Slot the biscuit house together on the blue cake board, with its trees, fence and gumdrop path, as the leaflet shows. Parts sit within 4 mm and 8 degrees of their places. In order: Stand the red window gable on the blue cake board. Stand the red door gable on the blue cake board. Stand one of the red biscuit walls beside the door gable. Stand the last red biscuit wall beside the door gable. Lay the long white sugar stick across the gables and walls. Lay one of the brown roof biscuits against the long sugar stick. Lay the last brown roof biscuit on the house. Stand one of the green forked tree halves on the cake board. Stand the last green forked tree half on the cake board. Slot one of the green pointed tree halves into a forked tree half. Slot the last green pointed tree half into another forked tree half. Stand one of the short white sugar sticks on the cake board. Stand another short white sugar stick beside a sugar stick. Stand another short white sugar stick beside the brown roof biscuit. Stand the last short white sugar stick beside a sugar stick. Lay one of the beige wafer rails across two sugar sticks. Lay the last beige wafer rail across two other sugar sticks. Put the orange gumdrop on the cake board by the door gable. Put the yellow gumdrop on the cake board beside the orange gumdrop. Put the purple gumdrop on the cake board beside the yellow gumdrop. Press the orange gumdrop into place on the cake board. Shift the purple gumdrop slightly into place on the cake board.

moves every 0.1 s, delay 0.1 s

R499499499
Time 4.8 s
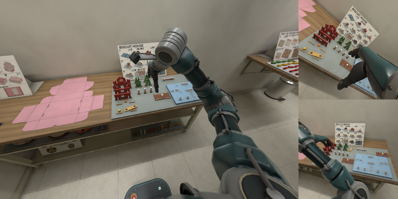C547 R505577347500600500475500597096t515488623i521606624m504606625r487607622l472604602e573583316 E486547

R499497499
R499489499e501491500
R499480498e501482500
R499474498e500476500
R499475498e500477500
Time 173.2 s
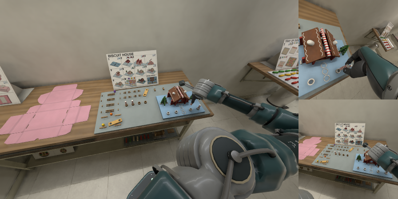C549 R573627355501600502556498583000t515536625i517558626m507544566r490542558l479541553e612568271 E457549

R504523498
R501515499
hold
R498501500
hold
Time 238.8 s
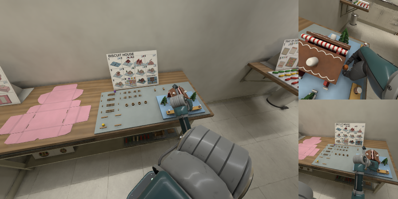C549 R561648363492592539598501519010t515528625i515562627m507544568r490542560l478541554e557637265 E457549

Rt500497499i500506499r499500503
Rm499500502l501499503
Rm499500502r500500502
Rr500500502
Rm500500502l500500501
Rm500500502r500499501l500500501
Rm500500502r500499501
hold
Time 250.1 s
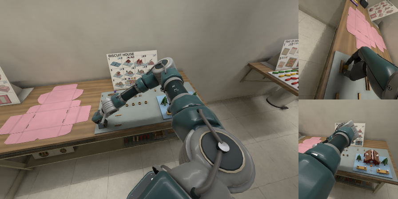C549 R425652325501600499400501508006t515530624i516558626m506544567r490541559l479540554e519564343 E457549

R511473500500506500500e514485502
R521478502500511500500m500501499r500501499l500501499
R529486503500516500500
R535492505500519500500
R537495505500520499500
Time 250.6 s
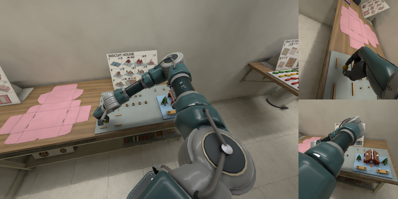C549 R435642326500600499403500525006t515530624i516558626m506545566r490542558l478541553e533560344 E457549

R537496505500520499500
R537496505500520500500e532500496
R537496505500520500500e530499495
R537496505500520499500e529501494
R537496504500520499500e529502493
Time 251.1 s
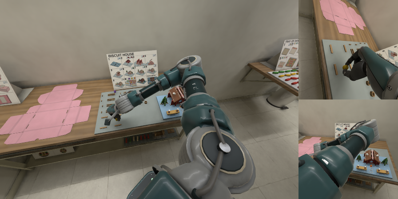C549 R453639330500600499418500557006t515530624i516558626m506545566r490542558l478541553e549561342 E457549

R537496504500520499500
R537496505500520500500
R536496505500520500500
R537496505500520499500
R537496505500520499500
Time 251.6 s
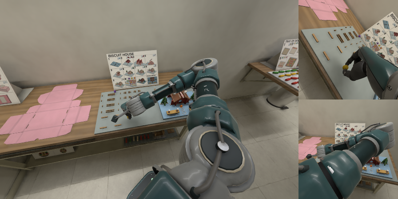C549 R471637333500600499442501582006t515530624i516558626m506545566r490542558l478541553e562562338 E457549

R537496505500520499500
R537496505501520499500
R537496505501520499500
R536496505500520500500
R536496505500520500500
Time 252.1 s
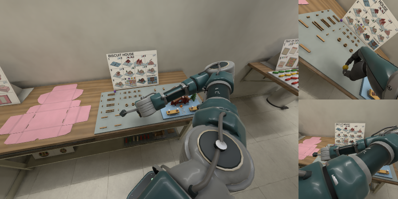C549 R490635337500600499474501597006t515530624i516558626m506545566r490542558l478541553e575561331 E457549

R537495504500520500500
R537495504500520499500
R537495505500520499500
R537496505500520499500
R537496505500520500500
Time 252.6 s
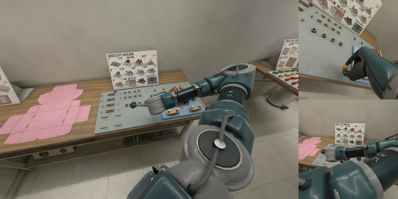C549 R506633340500600499505501600006t515530624i516558626m506545566r490542558l478541553e584560325 E457549

R537496505500520500500
R537495505501521500500
R537495505500521499500
R537495505500520499500
R536496505500520500500
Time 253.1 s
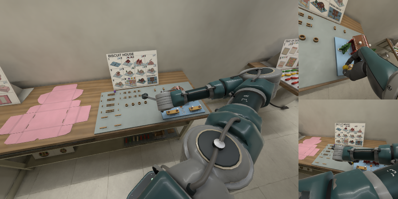C549 R527631343500600499543501590006t515530624i516558626m506545566r490542558l478541553e595557313 E457549

R537496505500520500500
R537496505500520500500e516503477
R537497505500520499500
R536500506501520499500
R536503507501520499500
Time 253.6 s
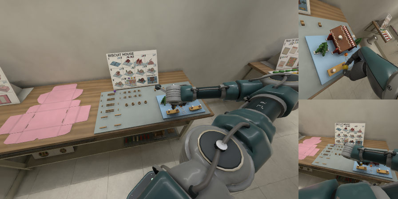C549 R543629346500600499569501573006t515530624i516558626m506545566r490542558l478541553e601556304 E457549

R535510508500520500500e507501489
R533516509500519500500e504502494
R525523510500514500500e500502502
R517527509500510499500
R508526506
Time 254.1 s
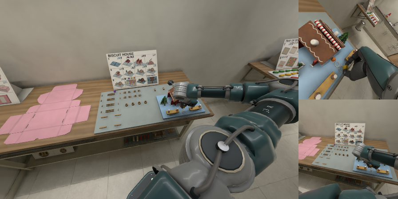C549 R560637352500600499589501546006t515530624i516558626m506545566r490542558l478541553e603556302 E457549

R503519504501502500500
R500510501501501500500
hold
R499500499500500500500t502508498
hold
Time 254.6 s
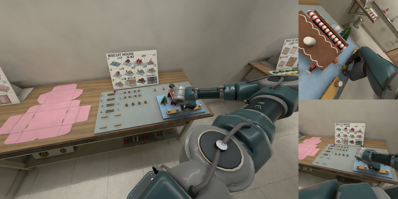C549 R562644353500600500591500542006t515530624i516558626m506545566r490542558l478541553e601556304 E457549

hold
hold
hold
R499499500
R498499500
hold
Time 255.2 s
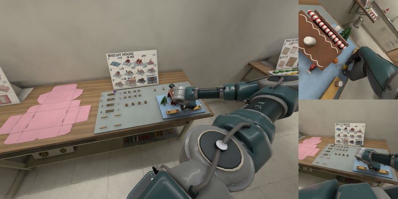C549 R562644353500600500590500543006t516530624i516558626m506545566r490542558l478541553e601556304 E457549

hold
R500499499
hold
R500500500
R499502502
R499503503
R499503504
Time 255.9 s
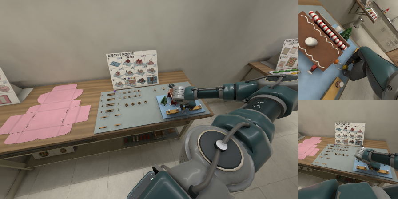C549 R562644354500600500590500543006t516530624i516558626m506545566r490542558l478541553e601556305 E457549

R500503504
R500503504
R500503503
R499503501
R499504499
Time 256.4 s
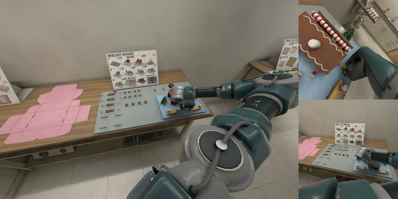C549 R562646356500600499590500543006t516530624i516558626m506545566r490542558l478541553e600557307 E457549

R500504499
R500505499
R500504499
R500503499
R500501499
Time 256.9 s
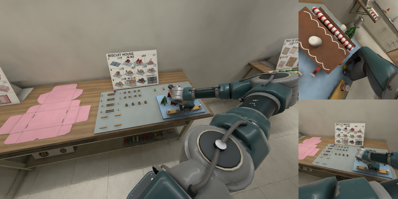C549 R562648356500600500590500543006t516530624i516558626m506545566r490542558l478541553e599557308 E457549

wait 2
Rt500504499i500496499
Rt499500500i500499500
Rt500499500i500501500
Rt500498500i500502500
Rt501498500i500503500
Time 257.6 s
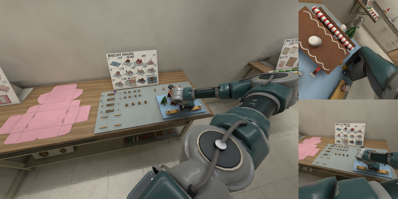C549 R562648356500600500590500543008t515528625i516559626m506545566r490542558l478541553e599557308 E457549

Rt501497500i500504500
Rt500493500i499513499m500499503r500500502l500499502
Rt499495500i499514499m500498504r500500503l500498503
R499499499t499498500i499508499m500500503r500500504l500499502
Rt500502500i500501500m500500502r499500503l500500502
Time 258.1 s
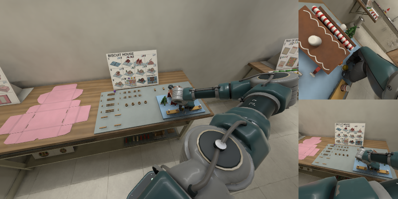C549 R562649356500600499590500543020t515522625i515571625m506543569r490542560l478540555e599557308 E457549

Rt500502500i500497500m500500505l500500502
Rm500499504r500500502
Rr500500502l500500502
Rm500500501
Rr500499501l501500502
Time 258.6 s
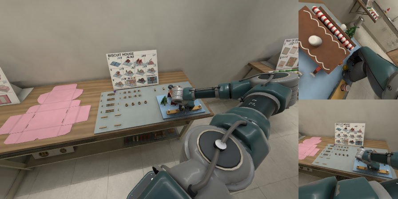C549 R562648356500600500590500543017t515524625i515570625m506543573r490542564l478540558e599557308 E457549

R500498499t500497500i500503500r500499501
R500492497t500495500i500505500
R500484496r500499501l500499501
R501476494
R500470493e511500482
R497462492500499500500e511500480
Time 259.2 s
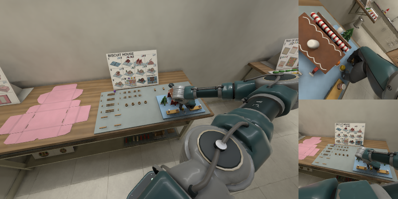C549 R562641355500600500590500543025t515519625i515575625m506543574r490540566l478539560e602556303 E457549

R491456493500497500500e509502484
R478456499500491499500e502501497
R464462505499486499500e493502513
R452476513499482498500e484501529
R446490518500480498500
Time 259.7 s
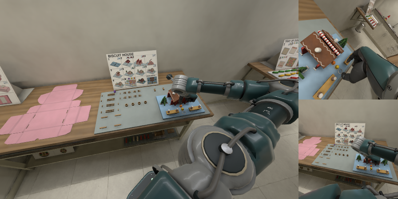C549 R554624354501600500585500552025t515519625i515575625m506543574r490540566l478539560e603558302 E457549

R444502521500479498500
R444506521499479498500
R445508521500480499500
R445508521500480499500
R446508520500479499500
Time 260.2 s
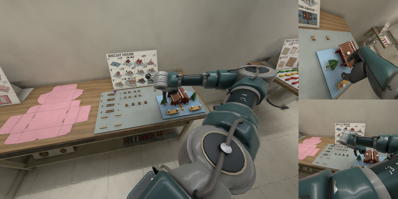C549 R528623364504600499562498579025t515519625i515575625m506543574r490540566l478539560e588558321 E457549

R445507521500479499500
R446508520500479499500e463500525
R446508520500479499500
R446507521501479498500
R446508521500480499500
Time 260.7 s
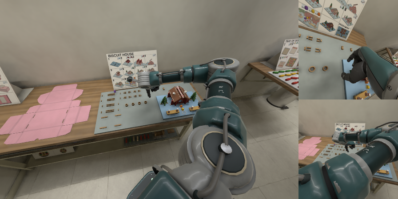C549 R501628375507600500530498595025t515519625i515575625m506543574r490540566l478539560e569558335 E457549

R446508521500480499500
R446507521500479499500e461503513
R446507520501479499500e461501511
R447507520501479499500e461501509
R447508521500480499500
